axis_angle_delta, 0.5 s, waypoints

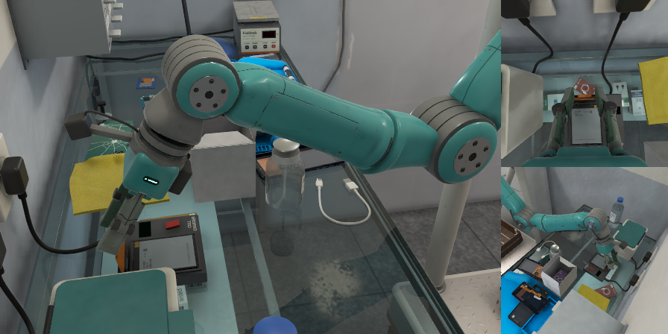R 1043 110 72, 53 0 -85, 0 -100 0, 37. Camera 960 638 496, -15 -82 -55, -98 18 0

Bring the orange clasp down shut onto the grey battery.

position: 0.1 0.1 -0.2; rotation: 0.19 -0.97 0.13 0.1; gripper: 2.3
